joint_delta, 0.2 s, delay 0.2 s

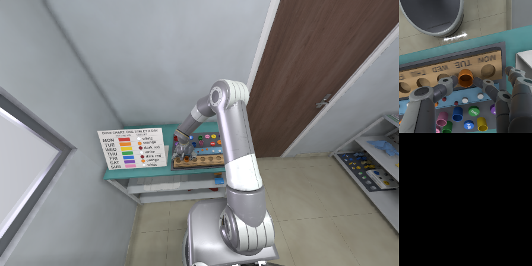R joints -1 48 26 111 -50 35 -26, 521 194 70, 0 0 -100, 29 96 0, 31, tips 0 -28 175, 30 95 176, 0 26 178, -30 95 176. Torso joints 875. Base. Camera 17 149 921, 65 -6 -76, -10 -100 0

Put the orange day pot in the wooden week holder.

R494510491497496488509485t500501500i500500500m500498500r500501499 B500500500
